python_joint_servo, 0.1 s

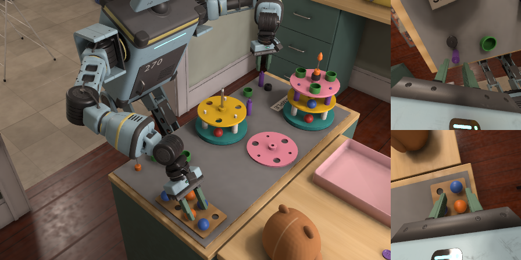R joints 123 51 -105 71 -96 52 25, 703 -416 70, 53 0 -85, 0 -100 0, 45. L joints 125 70 -92 127 96 -93 27, 395 314 107, 0 0 -100, -50 -86 0, 32. Torso joints 405. Base. Camera 1229 -957 1022, -53 55 -65, 72 69 -1
right.servo_j([2.140, 0.882, -1.837, 1.245, -1.679, 0.901, 0.442])
right.gripper.move(0.045)
left.servo_j([2.179, 1.227, -1.597, 2.223, 1.668, -1.625, 0.471])
left.gripper.move(0.032)
torso.move(0.405)
base.move(0.000, 0.000, 0.000)

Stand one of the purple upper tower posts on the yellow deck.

right.servo_j([2.121, 0.866, -1.832, 1.208, -1.673, 0.884, 0.423])
left.servo_j([2.180, 1.227, -1.596, 2.224, 1.669, -1.626, 0.471])
